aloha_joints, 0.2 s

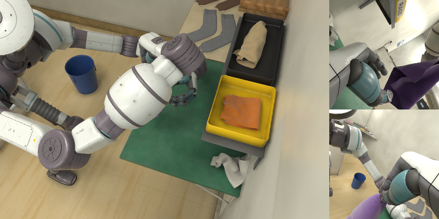R joints 134 14 -62 64 143 -107 -59, 681 72 1228, -27 15 -95, -68 67 30, 0, tips 18 46 154, 26 60 154, 6 62 155. L joints 81 39 -32 81 142 -75 18, 744 142 989, -67 -73 9, -74 67 -1, 41, tips 21 -27 153, 30 -88 154, 6 -88 154. Torso joints 289. Base. Camera 962 -535 1918, -19 53 -83, 95 32 -1
[1.415, 0.680, -0.566, 1.422, 2.480, -1.315, 0.314, 0.34, 0.021, -0.027, 0.153, 0.030, -0.088, 0.154, 0.006, -0.088, 0.154, 2.347, 0.241, -1.089, 1.109, 2.489, -1.865, -1.028, 0.00, 0.018, 0.046, 0.154, 0.026, 0.060, 0.154, 0.006, 0.062, 0.155, 0.289, 0.000, 0.000, 0.000]

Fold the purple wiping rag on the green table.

[1.422, 0.672, -0.571, 1.413, 2.485, -1.330, 0.321, 0.34, 0.021, -0.028, 0.153, 0.030, -0.088, 0.154, 0.006, -0.088, 0.154, 2.347, 0.241, -1.089, 1.108, 2.489, -1.865, -1.028, 0.00, 0.025, 0.079, 0.142, 0.029, 0.044, 0.147, 0.007, 0.054, 0.150, 0.289, 0.000, 0.000, 0.000]
